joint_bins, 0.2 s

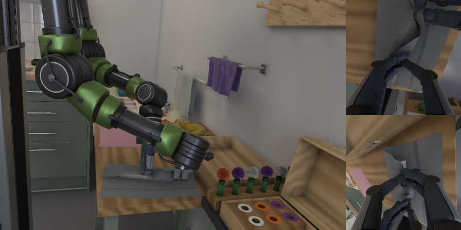R joints 23 -1 73 68 -95 69, 436 -182 45, 10 51 -86, -16 -84 -52, 0, tips 0 -5 143, 12 6 145, -12 7 145. L joints -53 9 75 23 -60 134, 339 -163 44, 0 14 -99, -3 -99 -14, 0, tips 0 4 145, 12 -3 147, -12 -1 146. Torso joints 754. Camera 199 -919 455, 25 93 -28, 97 -23 10

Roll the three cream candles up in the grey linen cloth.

128 128 128 128 128 128 5 128 118 132 128 137 131 128 136 131 128 128 128 128 128 128 0 128 142 133 128 115 131 128 115 131 128
